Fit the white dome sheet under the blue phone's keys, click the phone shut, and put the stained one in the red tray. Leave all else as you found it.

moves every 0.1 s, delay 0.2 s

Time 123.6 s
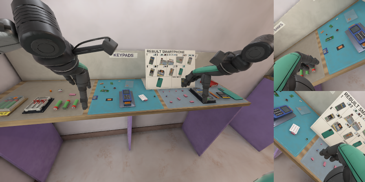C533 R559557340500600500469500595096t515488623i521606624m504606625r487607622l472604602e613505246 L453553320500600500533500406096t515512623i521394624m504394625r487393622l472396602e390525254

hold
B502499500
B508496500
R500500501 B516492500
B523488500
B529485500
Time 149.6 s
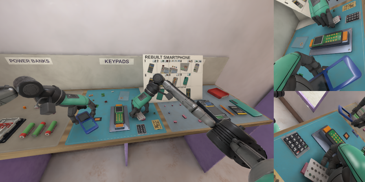C533 R504604345501600500411500454022t516521606i517572608m506544573r490540565l479539558e575574298 L441590326500600500430500429047t515486624i523424625m507424625r490457556l478458551e379550239

Ri500498500m500500497r500500497l500501498
R500497500m500500497r500501498l500501498
R500494500t500502500
R500489500500501501500m500500499
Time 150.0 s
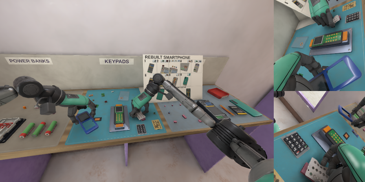C533 R504604345501600500411500454020t517523606i517571607m506544571r490540563l479539557e575574298 L441590326500600500430500429047t515486624i523424625m507424625r490457556l478458551e379550239

R498483499500503501500m500500501l501499500
R489479496500507500500r500500501l501499501
R477479491500511500500m500500502 Lt502480497i500509499m499509498
R463486486500513500500l500500501
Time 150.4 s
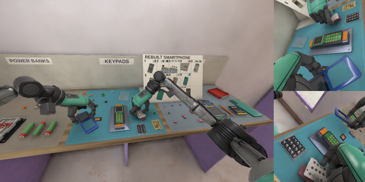C533 R504600345500600500410500456018t517524606i517570607m506544569r490541561l479540555e575573298 L441590326500600500430500429047t515486624i523424625m507424625r490457556l478458551e379550239

R454495483500514500500r500499501l500500501
R455500484500513500500m500500501
R463503487500511500500l500500501e487504502
R477506492500507501500i500499500m500500501r499500501
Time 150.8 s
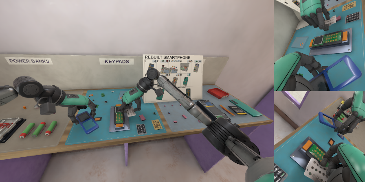C533 R489594340501600500404500473018t517524606i517570607m506544571r491541563l479540557e570574299 L441590326500600500430500429047t515486624i524424626m506424625r490457556l478458551e379550239

R491509496500503501500
R498507498m500500501
hold
R500500500
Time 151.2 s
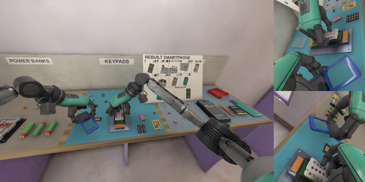C533 R478597336500600500401500484018t517524606i517570607m506544572r490540564l479540558e567576300 L441590326500600500430500429047t515486624i524424626m506424625r490457556l478458551e380550239

hold
hold
R501501500
R501503501
R501504501
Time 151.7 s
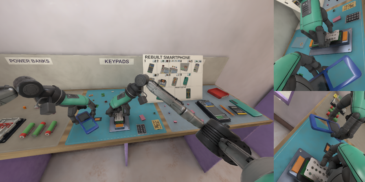C533 R478597336500600500401500484018t517524606i517570607m506544572r490540564l478540558e567576299 L441590326500600500430500429047t515486624i524424626m506424625r490457556l478458551e380550239

R500504500
hold
hold
hold
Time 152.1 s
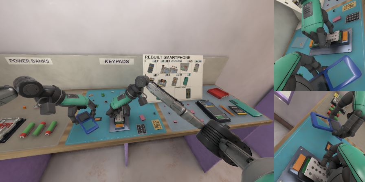C533 R478599336500600500401500484018t517524606i517570607m506544572r490540564l478540558e567577299 L441590326500600500430500429047t515486624i524424626m506424625r490457556l478458551e379550239

hold
hold
Rt500499500i500501500
Rt500498500i500502500
Rt500497500i500503500
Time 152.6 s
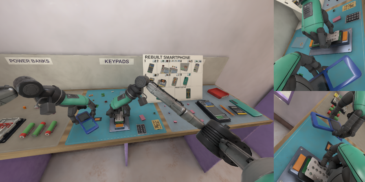C533 R478599336500600500401500484018t517524606i517570607m506544572r490540564l478540558e567577299 L441590326500600500430500429047t515486624i524424626m506424625r490457556l478458551e379550239

Rt500496500i500503500
Rt499494500i499506500m500500501r500500501l500500501
hold
Rm500500501r500500502
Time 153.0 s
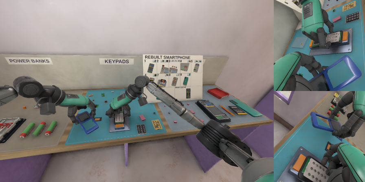C533 R478599336500600500401500484024t517520606i517573607m506544572r490540564l478540558e567577299 L441590326500600500430500429047t515486624i524424626m506424625r490457556l478458551e379550239

Rt500499500m500500501l501500501
hold
hold
R501498499
R501494499
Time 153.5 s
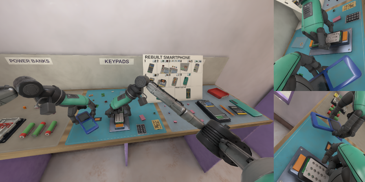C533 R478599336500600500401500484029t516517607i516578607m506543574r490540566l479540559e567577299 L441590326500600500430500429047t515486624i524424626m506424625r490457556l478458551e380550239

R504489498
R511487496
R522490492
R534495487
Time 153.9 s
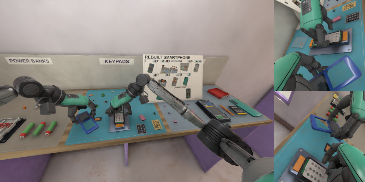C533 R480596335500600500401500484029t516517607i516578607m506543574r490540566l479540559e567576299 L441590326500600500430500429047t515486624i524424626m506424625r490457556l478458551e380550239

R541498484
R543500483
R538504485
R529510488
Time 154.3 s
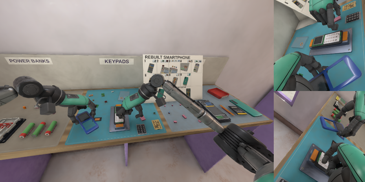C533 R494594330500600500401500484029t516517607i516578607m506543574r490540566l479540559e580575294 L440590326500600500430500429047t515486624i524424626m506424625r490457556l478458551e379550239

R518514493
R508514497
R502510500
hold
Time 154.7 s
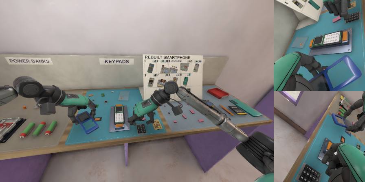C533 R505598325500600500401500484029t516517607i516578607m506543574r490540566l479540559e593574286 L440590326500600500430500429047t515486624i524424626m506424625r490457556l478458551e379551239

hold
hold
hold
R499507499500501500500
R499514499
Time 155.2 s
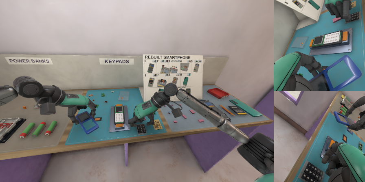C533 R506600325500600500401500484029t516517607i516578607m506543574r490540566l479540559e593574285 L440590326500600500430500429047t515486624i524424626m506424625r490457556l478458551e379550239

R499513500
R500509500
R500505500
hold
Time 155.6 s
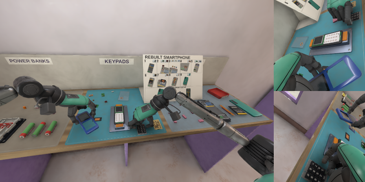C533 R505604325500600499401500485029t516517607i516578607m506543574r490540566l479540559e593575284 L441590326500600500430500429047t515486624i524424626m506424625r490457556l478458551e379550239

Ri500499500
hold
Rt500502500i500497500
Rt501505500i501495500
hold
